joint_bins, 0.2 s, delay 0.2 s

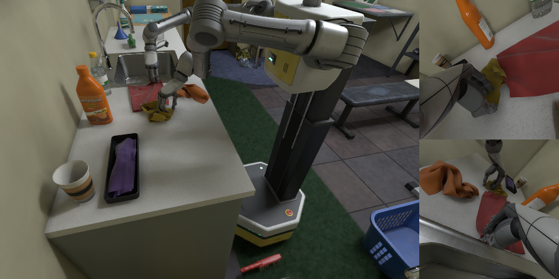R joints 50 77 -59 86 124 -62 -72, 597 -440 945, 0 2 -100, 20 98 2, 0, tips 18 47 133, 25 60 135, 6 58 135, -11 54 132. L joints 105 3 -116 96 67 -72 145, 567 -156 931, 1 1 -100, -94 -35 -1, 29, tips 15 -29 134, 25 -74 135, 6 -74 135, -11 -75 131. Torso joints 788. Base. Camera 641 734 1505, -23 -72 -66, -96 28 3

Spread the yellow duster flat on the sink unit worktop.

128 128 128 128 128 128 128 0 128 128 128 128 128 128 128 128 128 128 128 128 128 128 128 128 128 128 128 19 129 118 125 127 134 127 128 132 127 128 129 128 128 128 128 128
